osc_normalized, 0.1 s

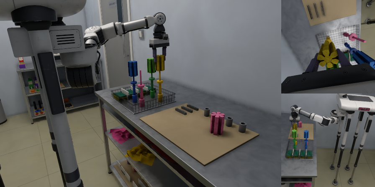R 742 176 278, 1 1 -100, -100 0 -1, 53. Base. Camera 66 -739 471, 47 81 -33, 85 -52 -5

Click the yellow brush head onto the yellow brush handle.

[-0.001, 0.002, -0.054, 0.000, 0.000, 0.000, 0.25, 0.000, 0.000, 0.000]
